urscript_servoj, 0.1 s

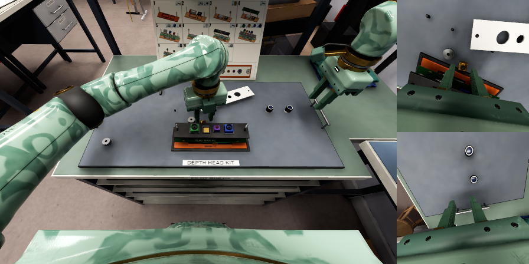R joints 117 64 -109 102 -114 101 -84, 497 -359 112, 0 2 -100, 100 0 0, 33. L joints 80 7 -72 90 115 -131 -42, 475 -19 53, 0 0 -100, 23 -97 0, 34. Torso joints 253. Base. Head 0 58. Camera 171 0 453, 53 0 -85, 0 -100 0
servoj([2.0496, 1.1182, -1.9025, 1.7833, -1.9983, 1.7556, -1.4704]) # right
rq_move(179) # right
servoj([1.3894, 0.1167, -1.2631, 1.5680, 2.0119, -2.2840, -0.7370]) # left
rq_move(176) # left
set_torso([0.253])
set_base([0.000, 0.000, 0.0000])
set_head([-0.0001, 1.0131])

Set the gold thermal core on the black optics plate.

servoj([1.3827, 0.1159, -1.2633, 1.5658, 2.0015, -2.2805, -0.7401]) # left
set_head([-0.0015, 1.0102])
